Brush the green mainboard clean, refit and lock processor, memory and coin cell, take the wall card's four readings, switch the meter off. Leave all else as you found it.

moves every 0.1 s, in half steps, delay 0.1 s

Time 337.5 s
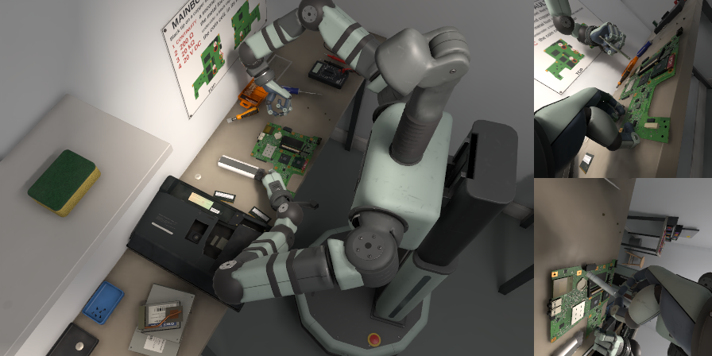C561 R502781462489578438599509495000t514529591i516546592m506537552r491537547e527693474 L497801413486591540531542415011t515478589i515447591m505464563r492466556e477738319

R506530552563550465500
R507532550563552466500
R508534545562552469500
R510540539557548472500
R508542531548540479500
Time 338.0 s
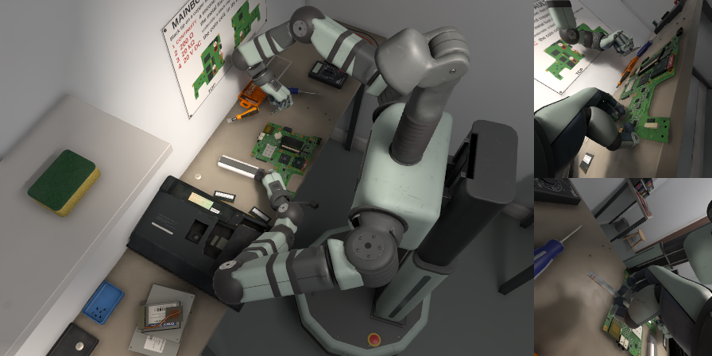C561 R503791478502600493586494449000t514529591i516546592m506537552r491537547e521701471 L497801413486591540531542415011t515478589i515447591m505464563r492466556e477738319

R505542519532526487500
R504542507513510494500
R502540499504502499500
R501534498
R501520498
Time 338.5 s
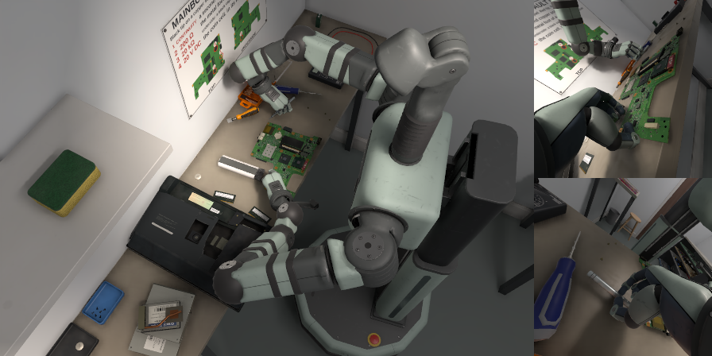C561 R505802484514598515573500432000t514529591i516546592m506537552r491537547e518713468 L497801413486591540531542415011t514478589i515447591m505464563r492466556e477738319

hold
hold
hold
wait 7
Rt502505498i501495497
Rt501502500i500497499
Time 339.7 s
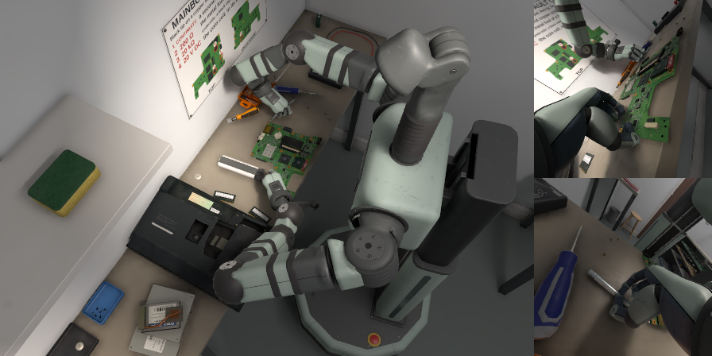C561 R505805484514598516573500432000t515529591i516545591m506537552r491537547e517715468 L497801413486591540531542415011t514478589i515447591m505464563r492466556e477738319

Rt499500500i499500500
Rt500499500i500501500
Rt500499500i500501500
Rt500499500i500501500
Rt500498500i500502500
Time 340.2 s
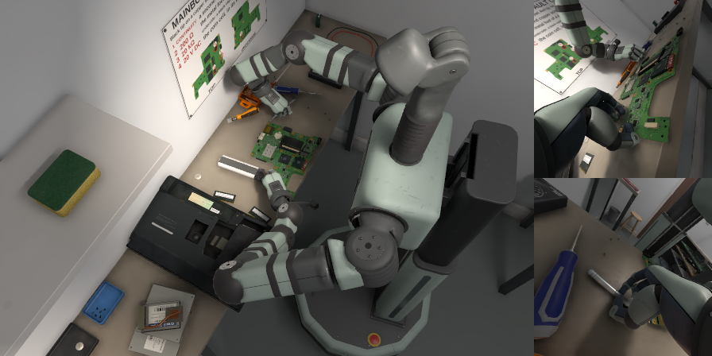C561 R505805484514598516573500432002t515528591i516547591m506537552r491537547e517716468 L497801413486591540531542415011t514478589i515447591m505464563r492466556e477738319

Rt500494501i500506500m500500501r500500501
Rt499490500i499513499m500499505r500499504
Rt499487501i498510500m500498506r500497505
Rt498489500m500499506r500498506
Rm500500505
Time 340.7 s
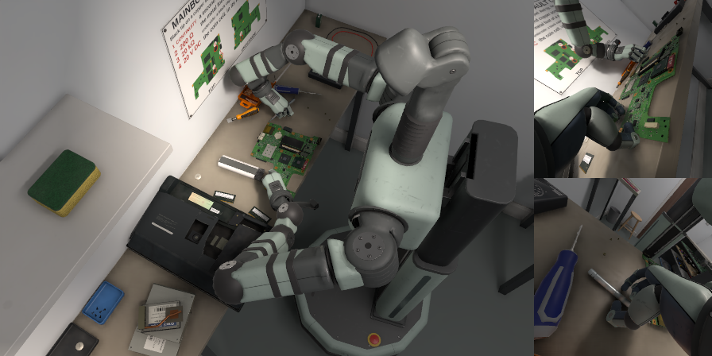C561 R505805484514598515573500432015t514519590i515558591m506536556r492535550e517716468 L497801413486591540531542415011t514478589i515447591m505464563r492466556e477738319

Rr500500503
Rt501498500m499501503
Rt501500500
Rt501501500r500500501
Rt501502500
Rt500503500
